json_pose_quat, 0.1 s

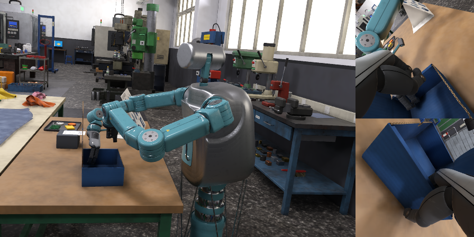R 579 -91 21, 20 4 -98, -14 99 1, 15, tips 16 34 123, 22 64 125, 4 64 125. L 493 -24 125, 1 -10 -99, -10 99 -10, 0, tips 35 -65 102, 21 -42 63, 5 -40 64. Base. Camera 507 1492 577, -20 -96 -20, -98 18 9
{"right": {"position": [0.579, -0.091, 0.021], "rotation": [0.103, -0.071, 0.992, 0.010], "gripper": 0.015, "thumb": [0.016, 0.034, 0.123], "index": [0.022, 0.064, 0.125], "middle": [0.004, 0.064, 0.125]}, "left": {"position": [0.493, -0.024, 0.125], "rotation": [0.002, -0.053, 0.997, -0.052], "gripper": 0.000, "thumb": [0.035, -0.065, 0.102], "index": [0.021, -0.042, 0.063], "middle": [0.005, -0.040, 0.064]}, "base": [0.000, 0.000, 0.000]}

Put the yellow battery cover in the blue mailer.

{"right": {"gripper": 0.023, "thumb": [0.015, 0.029, 0.124], "index": [0.021, 0.068, 0.125], "middle": [0.004, 0.066, 0.125]}, "left": {"middle": [0.005, -0.039, 0.064]}}
